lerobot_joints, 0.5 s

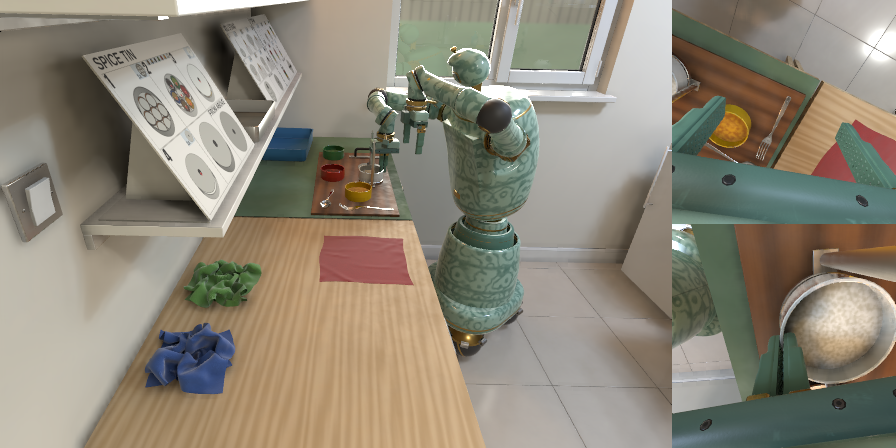R joints 115 26 -93 112 -119 106 -33, 473 -65 60, 0 0 -100, 100 -6 0, 2. L joints 146 44 -97 112 163 -120 110, 455 180 238, 0 0 -100, 0 100 0, 110. Torso joints 154. Base. Camera 984 1498 676, -18 -86 -47, -98 19 2
{"right_j1.pos": 114.6, "right_j2.pos": 25.7, "right_j3.pos": -93.3, "right_j4.pos": 112.5, "right_j5.pos": -118.7, "right_j6.pos": 105.6, "right_j7.pos": -33.3, "right_grip.pos": 2, "left_j1.pos": 145.5, "left_j2.pos": 43.6, "left_j3.pos": -97.1, "left_j4.pos": 112.3, "left_j5.pos": 163.0, "left_j6.pos": -120.1, "left_j7.pos": 110.1, "left_grip.pos": 100, "t1.pos": 153.7, "forward.pos": 0.0, "left.pos": 0.0, "turn_left.pos": 0.0}

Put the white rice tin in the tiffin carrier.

{"right_j1.pos": 114.3, "right_j2.pos": 25.8, "right_j3.pos": -93.4, "right_j4.pos": 112.4, "right_j5.pos": -118.9, "right_j6.pos": 105.5, "right_j7.pos": -32.9, "right_grip.pos": 0, "left_j1.pos": 145.5, "left_j2.pos": 43.6, "left_j3.pos": -97.1, "left_j4.pos": 112.3, "left_j5.pos": 163.0, "left_j6.pos": -120.1, "left_j7.pos": 110.1, "left_grip.pos": 100, "t1.pos": 153.8, "forward.pos": 0.0, "left.pos": 0.0, "turn_left.pos": 0.0}
